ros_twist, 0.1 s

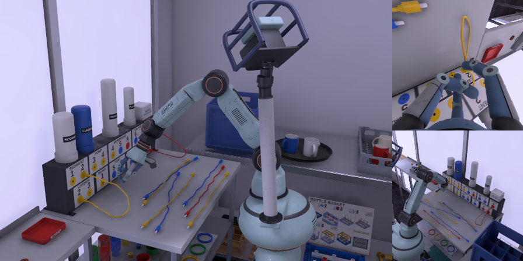R 549 209 123, 32 48 -82, 46 68 57, 29, tips 0 29 102, 16 9 146, -17 9 146. Base. Camera -283 1545 889, 33 -88 -33, -93 -36 2

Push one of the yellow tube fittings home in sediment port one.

twist: {linear: {x: -0.136, y: -0.068, z: -0.115}, angular: {x: -0.19, y: 0.07, z: 1.15}}
gripper: {position: 0.028}
thumb: {thumb_x: 0.000, thumb_y: 0.000, thumb_z: 0.000}
index: {index_x: 0.000, index_y: 0.000, index_z: 0.000}
middle: {middle_x: 0.000, middle_y: 0.000, middle_z: 0.000}
cmd_vel: {linear: {x: 0.000, y: 0.000}, angular: {z: 0.00}}
